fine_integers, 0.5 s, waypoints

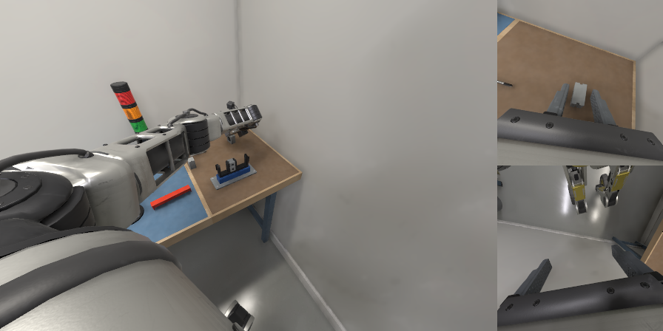R 236 -155 327, 0 0 -100, 0 100 0, 110. L 630 514 58, 21 70 -68, 96 -28 0, 40. Base. Head 35 42. Camera 109 48 469, 61 43 -67, 57 -82 0
23581,-15455,32687,18,31411,-7,11000,63015,51436,5844,-20104,-15023,-8745,4018,0,0,0,6112,7317

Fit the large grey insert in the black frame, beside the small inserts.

23581,-15456,32674,18,31414,-6,11000,63155,52052,3662,-20123,-15010,-8770,4018,-4,-2,-4,6112,7317
